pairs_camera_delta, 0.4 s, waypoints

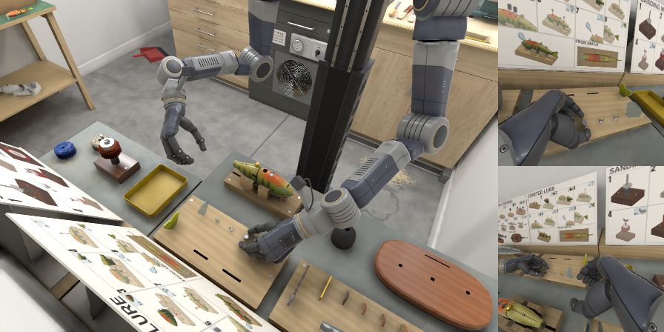R -143 -34 806, 61 76 24, -55 62 -56, 38, tips 15 20 124, 21 73 125, 4 73 125, -13 74 121, -28 76 110. L -3 177 745, -63 13 76, 55 -62 56, 13, tips 15 -27 125, 15 -67 126, 6 -43 75, -10 -40 66, -22 -39 59. Base. Camera 1569, 2 -66 -75

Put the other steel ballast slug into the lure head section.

R: position x=+0 y=+0 z=+0 grip=+1 thumb thumb_x=+0 thumb_y=+0 thumb_z=+0 middle middle_x=+0 middle_y=+0 middle_z=+0 ring ring_x=+0 ring_y=-1 ring_z=+0 little little_x=+0 little_y=+0 little_z=+0 | L: grip=-9 thumb thumb_x=+0 thumb_y=-6 thumb_z=+0 index index_x=+1 index_y=+6 index_z=+0 middle middle_x=+0 middle_y=+0 middle_z=+0 ring ring_x=+0 ring_y=+0 ring_z=+0 little little_x=+1 little_y=+0 little_z=-1 | base forward=+0 left=+0 turn_left=+0.0
